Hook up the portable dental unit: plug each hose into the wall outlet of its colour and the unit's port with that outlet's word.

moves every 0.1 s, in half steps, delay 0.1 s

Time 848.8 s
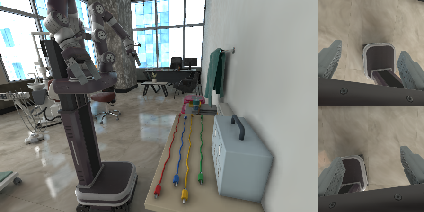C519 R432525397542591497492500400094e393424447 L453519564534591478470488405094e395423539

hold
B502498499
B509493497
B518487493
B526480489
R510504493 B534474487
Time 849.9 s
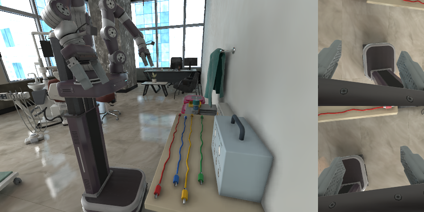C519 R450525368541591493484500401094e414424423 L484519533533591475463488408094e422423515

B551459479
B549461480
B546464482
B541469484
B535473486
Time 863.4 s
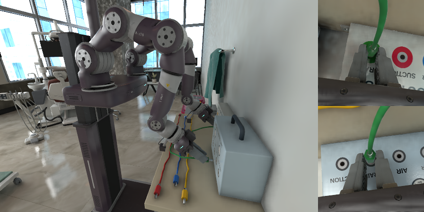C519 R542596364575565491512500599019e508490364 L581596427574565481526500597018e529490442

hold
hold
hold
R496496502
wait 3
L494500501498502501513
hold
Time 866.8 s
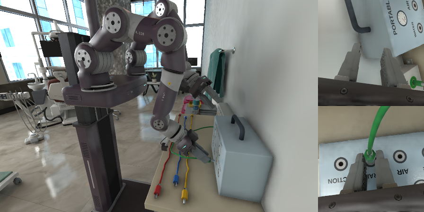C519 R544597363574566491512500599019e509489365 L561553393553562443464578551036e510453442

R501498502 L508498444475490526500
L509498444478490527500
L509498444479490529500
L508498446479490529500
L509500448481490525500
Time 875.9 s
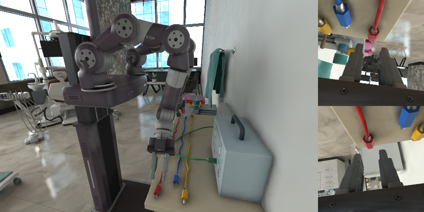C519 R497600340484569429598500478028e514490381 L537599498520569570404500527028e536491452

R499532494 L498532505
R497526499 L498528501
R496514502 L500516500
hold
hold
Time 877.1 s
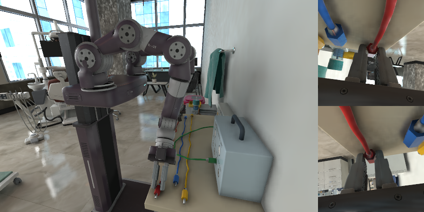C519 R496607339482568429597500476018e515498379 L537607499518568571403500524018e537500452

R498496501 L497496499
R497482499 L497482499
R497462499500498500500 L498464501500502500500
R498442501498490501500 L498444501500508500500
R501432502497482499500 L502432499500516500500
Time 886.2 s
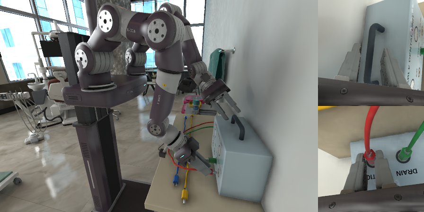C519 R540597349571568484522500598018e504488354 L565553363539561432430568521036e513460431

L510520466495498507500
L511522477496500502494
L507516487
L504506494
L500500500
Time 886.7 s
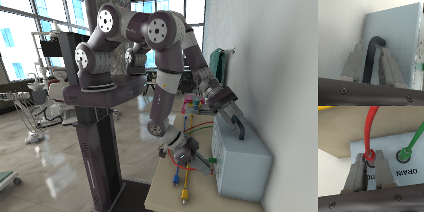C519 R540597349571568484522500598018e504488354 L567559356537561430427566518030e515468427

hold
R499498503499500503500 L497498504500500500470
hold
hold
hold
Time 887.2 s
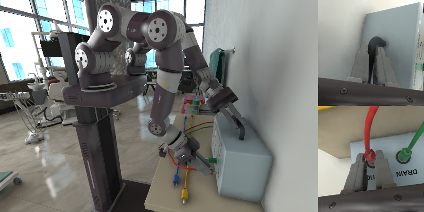C519 R540597349570569484522500598018e504487354 L567559355537561430427566518014e515469427

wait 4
R497496504 L497496504
hold
hold
R507498501501500497500 L496500505
R515496499 L493504504
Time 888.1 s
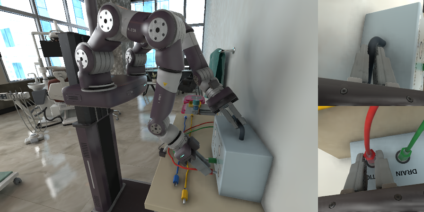C519 R540597349570569484522500598018e504487354 L567559356537561430427566519014e515469427

R521496496500500496500 L493506504
R521494496 L491510505
R522492495 L489514505
R525492496497498495500 L489516505501498502500
R529490494 L488518506
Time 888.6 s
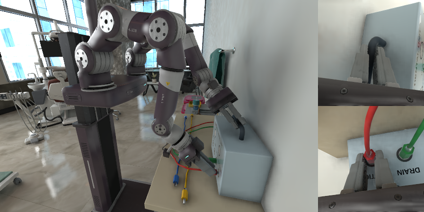C519 R544597348570569484522499597018e505487355 L567559355538560429428567518014e515469426

R532490493498498492500
R537488492497498490500 L485518506
R534488492496500488500
R537486492
R537486492496498488500
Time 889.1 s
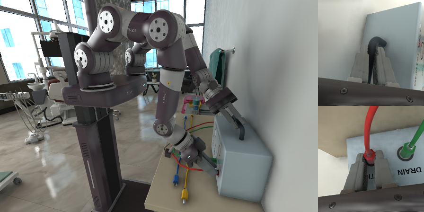C519 R545597348570569484523500597018e505487355 L567559355539559429429568517014e515470426

R524490494497498490500 L487514505
R511494499499498494500 L489510505
R501496502498498496500 L491506505
R493498504499498498500 L493502504
R491498505
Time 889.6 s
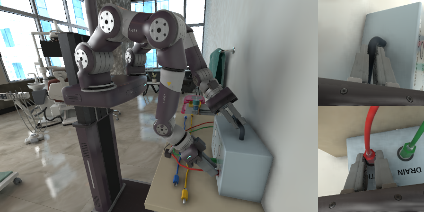C519 R545597348571569484522500598018e505487355 L567559355538560430428567518014e515469426

L496500505
R493498504501500502500
hold
hold
R493498504500500500513 L494498505498498501514
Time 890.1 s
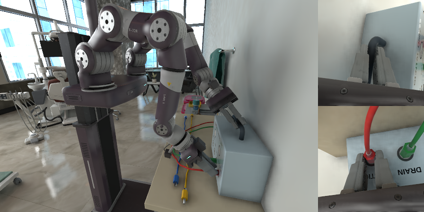C519 R545597348571569484522500598018e505487355 L567559355538561430427566519014e515469426

L494496505
R495496503 L494492505
R497492504 L494490510
R489482505 L491484518
R481474507500500500497 L488476529
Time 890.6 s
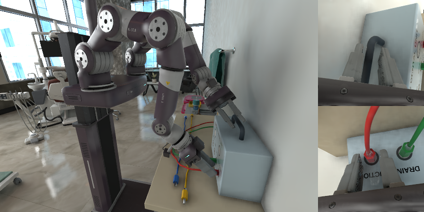C519 R544596348571569484522500598031e505487355 L566557357538561430427566518028e514467427

R475470508500506500500 L488472542503498496500
R473472509500512500500 L492478556507494492500
R475484508500522500500 L502492573512490485500
R479496506500530500500 L510506589519486479500
R480502508501534502500 L513512601522482477500
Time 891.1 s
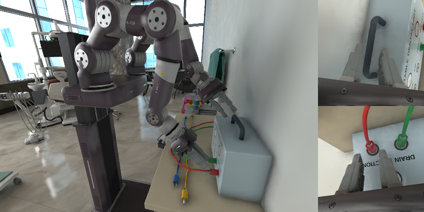C519 R538590349568569476534499594028e504481358 L565553371547561436432571518028e512459432

R477504507501536502500 L514512607525480478500
R475502508500536500500 L514512610529480478500
R475502508500536500500 L512512611531480482500
R475502508500536500500 L512512611532480484500
R475504508500536500500 L510514612533480485500
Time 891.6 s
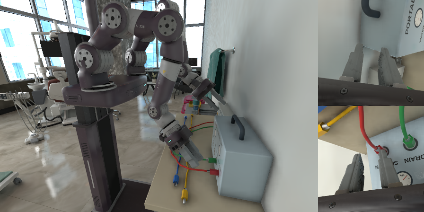C519 R532591351557569456563499578028e508482373 L568556399567563461442577526028e511455437

R477504507501536502500 L507516611535480489500
R478504509501536502500 L504516608535480493500
R478504509500536500500 L499520604536480495500
R475504508500536500500 L495524599538482499500
R475504508501536502500 L488528596537482501500
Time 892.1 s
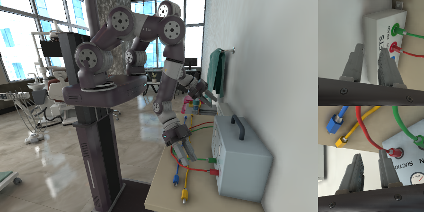C519 R525593353539570440585499553028e511483386 L569561428575566493442571540028e513456440

R477504507501536502500 L483532590536480504500
R477506507500536500500 L476536584536480509500
R476506510500536500500 L471540580535480511500
R476504510501536502500 L464544575531482513500
R476504510501536502500 L460548570531482516500
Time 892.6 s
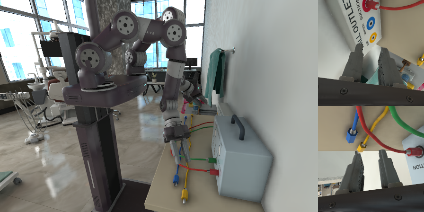C519 R519594355516570431598499522028e512484394 L564571450569568527430552549028e517462438

R476506510500534500500 L458548567531482520500
R478506509502532499500 L457550565527482522500
R483504506502526499500 L454552564524482526500
R489502505500518500500 L454552564523482527500
R493500504 L453550562519482528500
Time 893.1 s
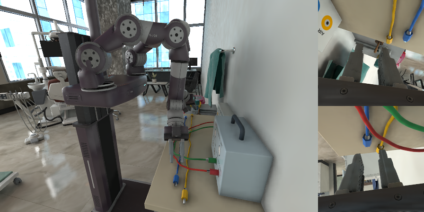C519 R514596357496571429600499493028e514485397 L553585468548570553414524546028e523474436

L455546557515484528500
L465536545510488524500
L475524531506492515500
L485510514504496507500
Le511504499
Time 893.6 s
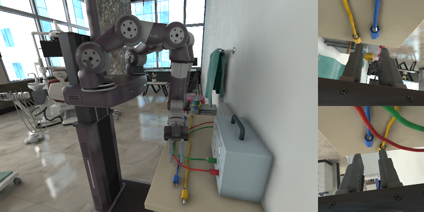C519 R514596357495571429600499492028e514485397 L544595480527571565407501537028e530485439

hold
L498500501
hold
hold
hold
R499498498 L499498498
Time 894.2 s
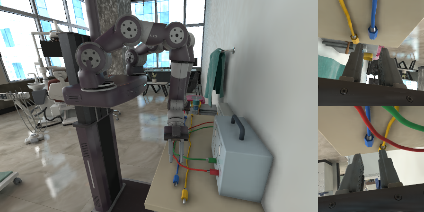C519 R514596357495571429600499492028e514485397 L544595480527571566407500537028e531486439

R498498496
L499498498
hold
hold
hold
R496504493498506501500 L499502507500494500500
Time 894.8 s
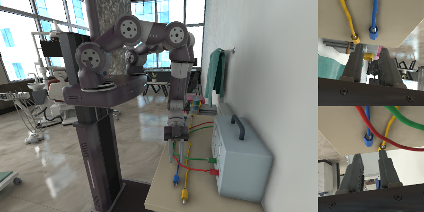C519 R514596357495571429600499492028e514485397 L544595480527571566407500537028e531485439

R496508484498510501500 L503508514502490499500
R496512475496514500500 L506514521506486499500
R495518469494518501500 L507520526506482499500
R496528475495514503500 L505526522504484498500
R495534487496508502500 L503532514504490498500
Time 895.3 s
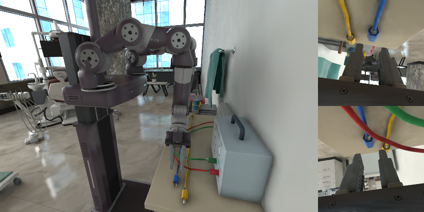C519 R513600351485568428598500480028e516490392 L545599485519568571403500526028e534490442

R497532495497504499500 L501532506
R497526499 L498528501
R498514501 L497516499
R498504501
hold
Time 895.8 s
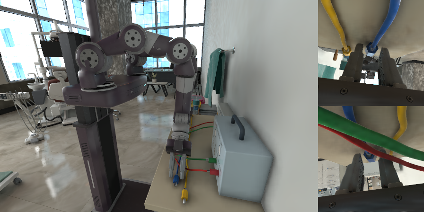C519 R512607350483567427597500477028e517498391 L546606486517567572403500523028e535498443

hold
R498500501 L498500501
R498502501500500500472 L498500501500500500472
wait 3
R497498499 L500496500
R497482499 L500482500
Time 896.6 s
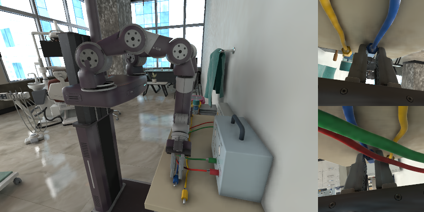C519 R512607350483567427597500477018e517499391 L546607486517567572403500523018e535499443

R498462501500498500500 L498464501500502500500
R500440500500490500500 L498444501500508500500
R501430502500482500500 L500432500500516500500
R509440509500474500500 L509438495502524499500
R519458520498468501500 L517456489502530499500
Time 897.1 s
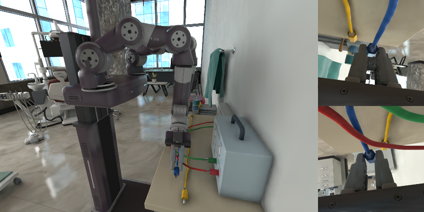C519 R513596350489568427599500485018e515487392 L546596486522568570405500530018e534487443

R526476529498466501500 L526474485502534499500
R533488537500464500500 L531486482500536500500
R534492541500462500500 L534492478500536500500
R534494541500462500500 L531494477500536500500
R534496541501462497500 L530496476499536498500
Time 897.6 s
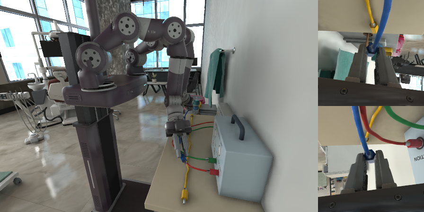C519 R521590358513567427598500517018e512481400 L553589481543567561418500558018e531481443

R533496542501462497500 L532496475499536498500
R533498544500460500500 L529496474500536500500
R533498544500462500500 L529496474500536500500
R533498544502462499500 L529498474500536500500
R533498544502462499500 L528498476499536498500
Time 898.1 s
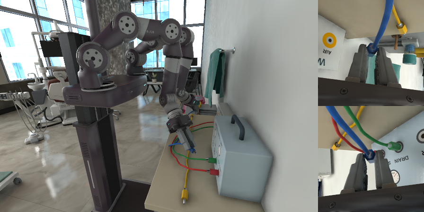C519 R530589370538567436586500551018e509480407 L562588474560567543442500582018e532481446

R533500544500462500500 L527498475499536498500
R532500544500460500500 L527498475500538500500
R532500544502462499500 L527498475500538500500
R532500544502462499500 L526500476498536501500
R531500543500462500500 L526500476498536501500
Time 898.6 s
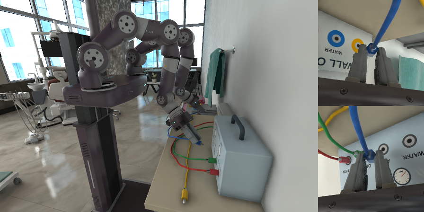C519 R540589382558567454562500578018e508481409 L570588468572567520473500596018e535481453

R528500542500464500500 L523500475500536500500
R522500534502472499500 L523500475499536498500
R514500522502480499500 L523502475499536498500
R506500508500490500500 L522510477500534500500
R501498502 L520520481500530500500
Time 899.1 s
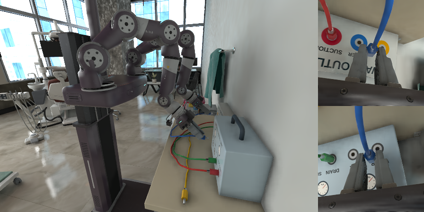C519 R547590392569567473538499593018e508481408 L577589461574567495507500600018e538482462

L514528488498522501500
R497498499 L508528494498514501500
L503518496500508500500
hold
hold
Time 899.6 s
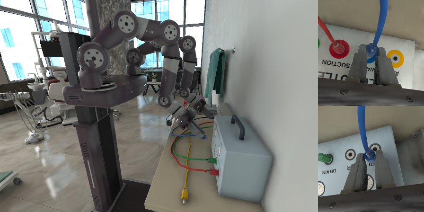C519 R547590393569567473536500593018e508481408 L581596458572567481525500597018e540488468

hold
hold
R500504500500496500500 L505500497
R502510499500492500500 L515500494501502502500
R504520500500488500500 L519498493
R506526499500484500500 L519498493500500500500
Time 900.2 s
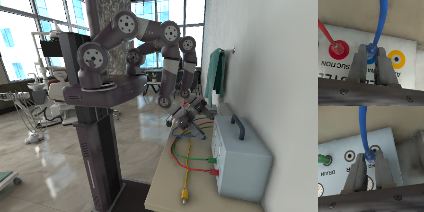C519 R547591393570567475534500594018e509482407 L583596457572567481526500597018e541488468

R504522500502486499500 L521496494
R502514499502490499500 L521494494501500497500
R500506500 L523494493500500496500
L523492493499500494500
L528490493498500492500
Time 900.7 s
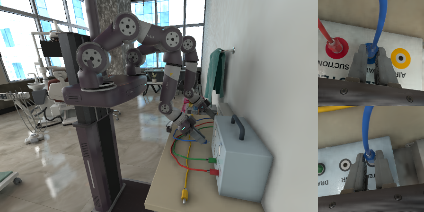C519 R549596393572567483524499597018e510488403 L587596456571568481526500597018e541488467

L531490491
L536488491497500490500
L539488489
L537488490498500487500
L536488491498500487500
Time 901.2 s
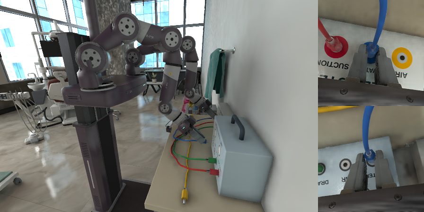C519 R548596393572567483524499597018e510488403 L588596456571568481526500597018e541488467

L523490493498500492500
L512494496500500496500
L502496499499500498500
L494498501500500500500
L493498499
